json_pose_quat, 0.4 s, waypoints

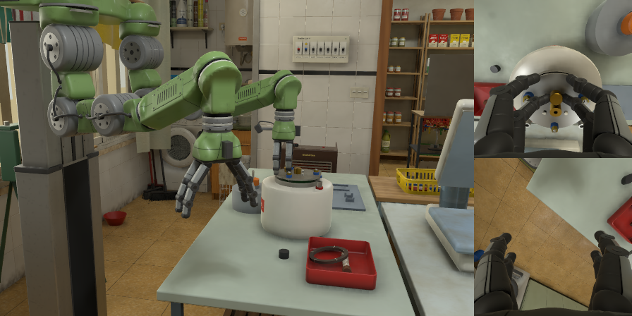R 506 -376 228, 0 0 -100, 76 66 0, 126, tips 19 -74 146, 18 74 146, -18 74 147, -18 -74 146. L 579 113 191, 0 0 -100, -5 100 0, 40, tips 18 28 147, 18 -28 147, -18 -11 144, -18 22 146. Base. Camera 728 -1175 503, -22 95 -21, 97 23 1
{"right": {"position": [0.506, -0.376, 0.228], "rotation": [0.000, -0.415, -0.910, -0.002], "gripper": 0.126, "thumb": [0.019, -0.074, 0.146], "index": [0.018, 0.074, 0.146], "middle": [-0.018, 0.074, 0.147], "ring": [-0.018, -0.074, 0.146]}, "left": {"position": [0.579, 0.113, 0.191], "rotation": [0.002, -0.027, 1.000, -0.002], "gripper": 0.040, "thumb": [0.018, 0.028, 0.147], "index": [0.018, -0.028, 0.147], "middle": [-0.018, -0.011, 0.144], "ring": [-0.018, 0.022, 0.146]}, "base": [0.000, 0.000, 0.000]}

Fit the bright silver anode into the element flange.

{"right": {"position": [0.530, -0.340, 0.228], "rotation": [0.002, -0.376, -0.927, -0.002], "gripper": 0.108, "thumb": [0.019, -0.061, 0.147], "index": [0.018, 0.060, 0.147], "middle": [-0.018, 0.062, 0.147], "ring": [-0.018, -0.061, 0.147]}, "left": {"position": [0.578, 0.114, 0.188], "rotation": [0.001, -0.028, 1.000, -0.002], "thumb": [0.018, 0.027, 0.147], "middle": [-0.018, -0.010, 0.144], "ring": [-0.018, 0.021, 0.146]}}
